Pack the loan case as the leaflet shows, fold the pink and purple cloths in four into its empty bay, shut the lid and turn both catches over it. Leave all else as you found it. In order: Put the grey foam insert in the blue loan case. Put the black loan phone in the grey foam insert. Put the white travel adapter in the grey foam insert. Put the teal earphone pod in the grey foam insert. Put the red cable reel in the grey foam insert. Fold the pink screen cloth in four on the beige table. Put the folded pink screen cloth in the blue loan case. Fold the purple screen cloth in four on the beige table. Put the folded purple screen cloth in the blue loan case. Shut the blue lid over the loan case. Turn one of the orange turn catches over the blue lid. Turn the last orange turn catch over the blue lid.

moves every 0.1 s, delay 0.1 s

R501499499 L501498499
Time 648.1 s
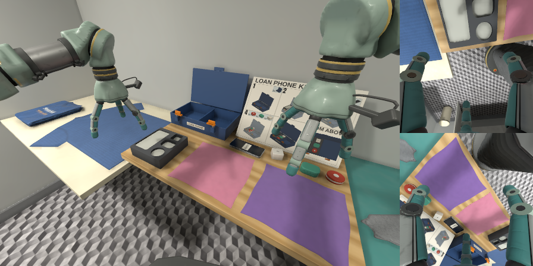C532 R556554317500600500402500519142t500418647i571541647m429541647e610519280 L433565365500600500598500481142t500582647i571459647m429459647e396522307 E511532

R501497499 L500497499
R501492499e499494501 L500492498e503494502
R500484498e499486501 L500484498e502486502
R500476498e499478501 L501475498e503478502
R500470498e498473501 L501469498e504473502
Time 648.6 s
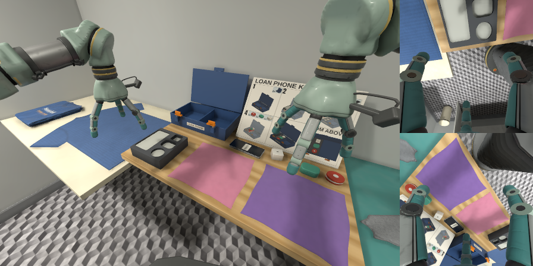C532 R556553317500600499402500519142t500418647i571541647m429541647e610518280 L433564365500600500598500481142t500582647i571459647m429459647e396521306 E511532

R500469498e498472500 L501468499e504472502
R501471499e499473501 L500470499e504473502
R501473499e499475501 L501473499e503474503
R501474499e500475501 L501474499e502475503
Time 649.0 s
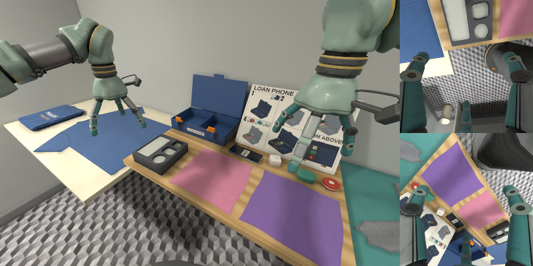C532 R556552317500600500402500519142t500418647i571541647m429541647e610518279 L433563365500600500598500481142t500582647i571459647m429459647e397521307 E511532

R500472498e499474501 L501472499e503474503
R500472498e499474501 L500472498e503474502
R500473498e499475501 L500473498e503475502
R501475499e500477502 L500475498e502476502
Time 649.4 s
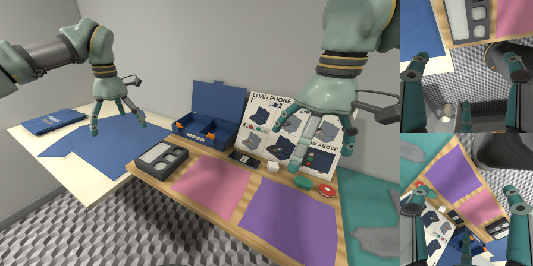C532 R556552317500600500402500519142t500418647i571541647m429541647e610518279 L433563365500600500598500481142t500582647i571459647m429459647e397521306 E511532

R501474499e500475502 L501473499e503475503
R501473499e500474502 L501472499e503474503
R500475498e500475502 L501474499e502475503
R500481498e501481503 L501480498e501480503
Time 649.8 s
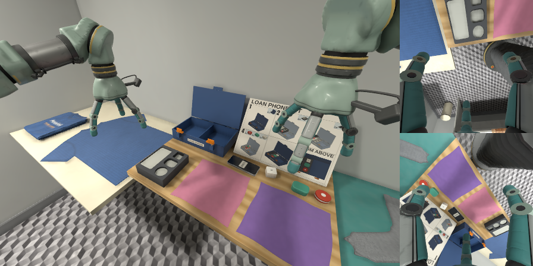C532 R556552317500600500402500519142t500418647i571541647m429541647e610518279 L433563365500600500598500481142t500582647i571459647m429459647e397521306 E511532

R500489498 Le501488503
R501495499 L500495498
hold
hold
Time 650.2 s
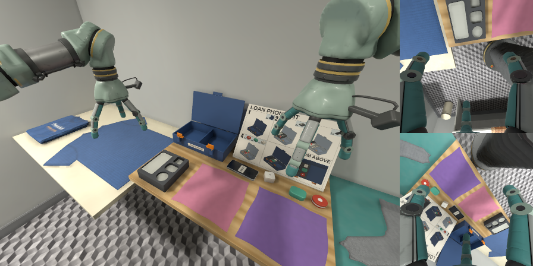C532 R556554317500600500402500519142t500418647i571541647m429541647e610519280 L433565365500600500598500481142t500582647i571459647m429459647e396522307 E511532

hold
hold
hold
B503503502
B509509505
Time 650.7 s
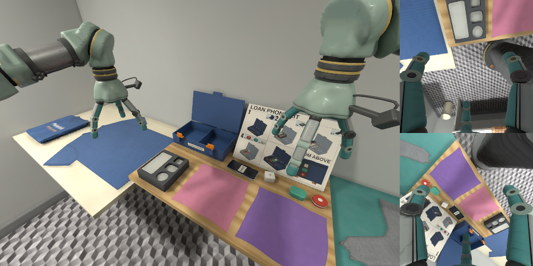C532 R556554317500600500402500519142t500418647i571541647m429541647e610519280 L433565364500600500598500481142t500582647i571459647m429459647e396522306 E511532

B517516510
B524523514
B530529518
B536535522
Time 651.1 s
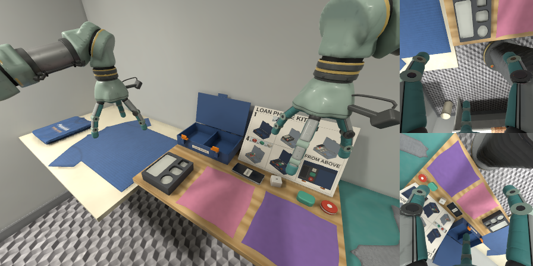C531 R556554318500600500402500519142t500418647i571541647m429541647e609519282 L433564365500600500598500481142t500582647i571459647m429459647e395522309 E511532

B540540525
B544544528
B547547529
B550549531
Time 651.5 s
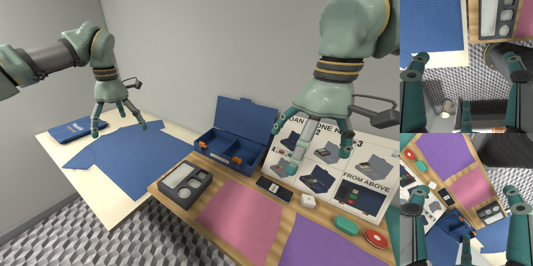C532 R556554317500600500402500519142t500418647i571541647m429541647e610519280 L433565365500600500598500481142t500582647i571459647m429459647e396522307 E511532

B551551531
B551551532
B550550531
B548548530
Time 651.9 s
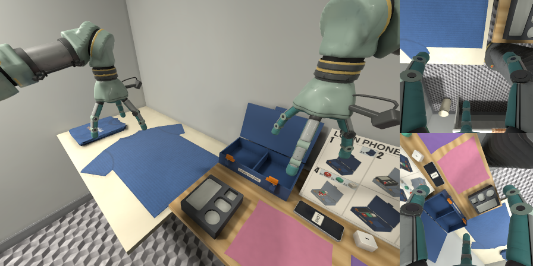C532 R556554317500600499402500519142t500418647i571541647m429541647e610519279 L433565365500600500598500481142t500582647i571459647m429459647e396522306 E511532

B545545527
B541541525
B537536522
B531530519
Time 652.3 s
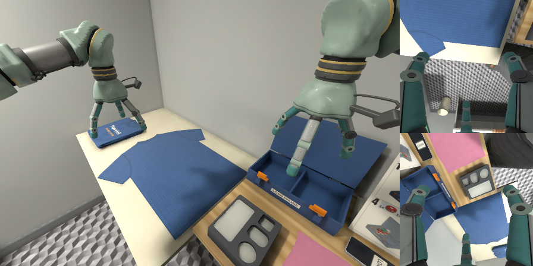C532 R556554317500600499402500519142t500418647i571541647m429541647e611519279 L433565364500600500598499481142t500582647i571459647m429459647e396522305 E511532

B525524515
B518517511
B511510507
hold
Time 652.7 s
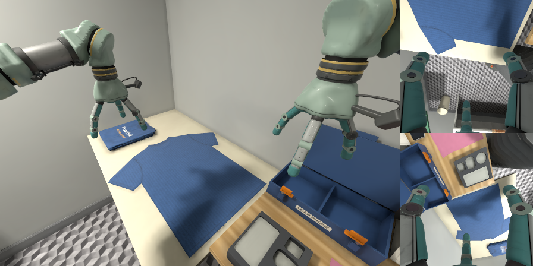C532 R557554316500600499402500519142t500418647i571541647m429541647e612519278 L434565364500600499598499481142t500582647i571459647m429459647e397521305 E511532

hold
hold
hold
hold
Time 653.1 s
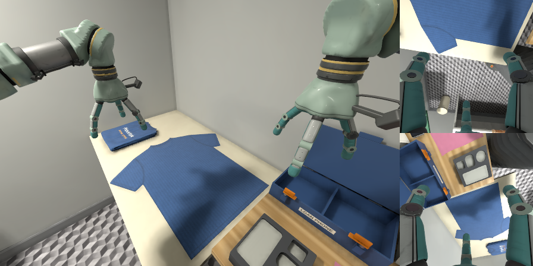C532 R556553317500600500402500519142t500418647i571541647m429541647e611519280 L434564364500600500598500481142t500582647i571459647m429459647e396522307 E511532

hold
hold
hold
hold
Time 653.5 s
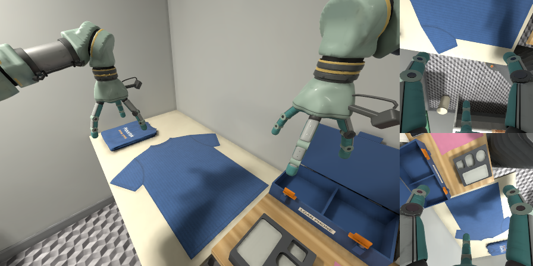C532 R556554317500600499402500519142t500418647i571541647m429541647e610519279 L433565365500600499598500481142t500582647i571459647m429459647e396522306 E511532

hold
hold
hold
hold
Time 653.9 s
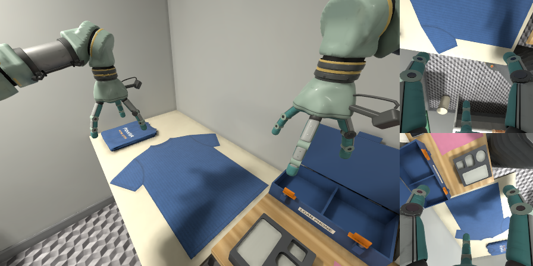C532 R556554317500600500402500519142t500418647i571541647m429541647e610519280 L433564364500600500598500481142t500582647i571459647m429459647e396522307 E511532

E490503
E467510
E434520
E401530
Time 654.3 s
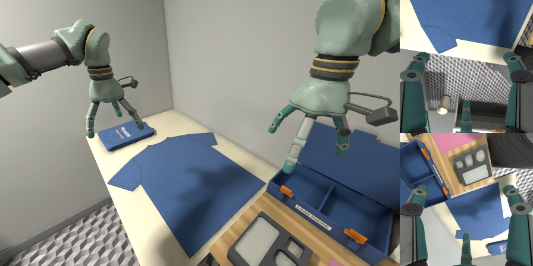C532 R553553319500600500401500515142t500418647i571541647m429541647e608519284 L428564362500600500599500485142t500582647i571459647m429459647e393521303 E509533

E373539
E355544
E349546
E355544
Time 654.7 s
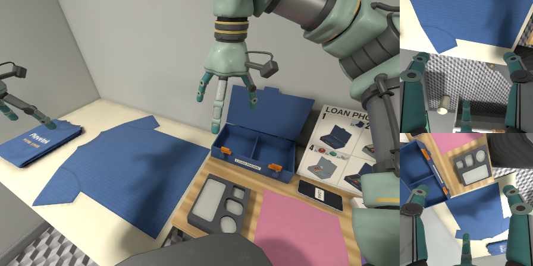C540 R505550334500600500405500469142t500418647i571541647m429541647e571515328 L375561317500600500595500531142t500582647i571459647m429459647e370518248 E482541

E374538
E404530
E440518
hold
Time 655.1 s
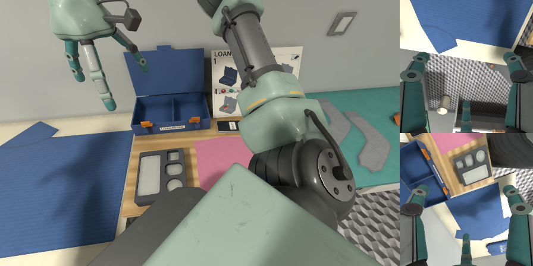C550 R448547323500600500436500423142t500418647i571541647m429541647e507512352 L347557239500600500564500577142t500582647i571459647m429459647e379515178 E450551

hold
hold
hold
hold
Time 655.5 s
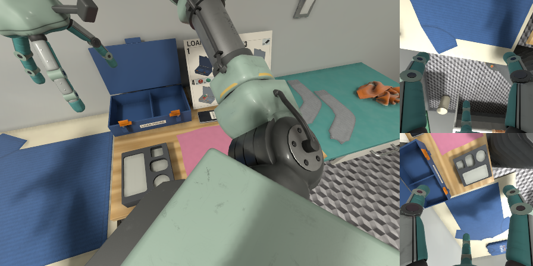C552 R438546318500600500444500417142t500418647i571541647m429541647e494511353 L347557223500600500556500583142t500582647i571459647m429459647e385514166 E444552

hold
R506511499500495500500t500503500i497498500m503499500
R511525499500490500500t500512500i490494500m510494500
R517541499500484500500i490494500m510494500
R520550500500481500500t500510500i491495500m509494500
R522556500500479500500t500507499i491495499m509495499
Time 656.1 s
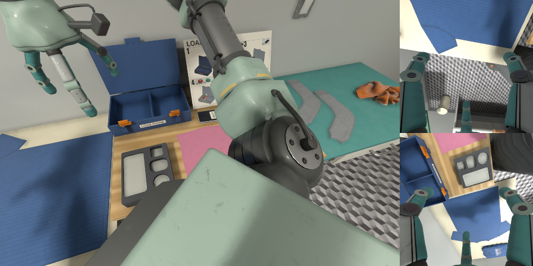C552 R441553317501600500452500412128t500428647i562536647m438536647e495516356 L347557223500600500556500583142t500582647i571459647m429459647e385514166 E444552

R523559499500478500500t500506500i491495500m509495500
R523560499500477500500t500505500i491495500m510495500
R523560498500476501500t500506500i490494500m510494500
R523560499500476500500t500507500i490494500m510494500
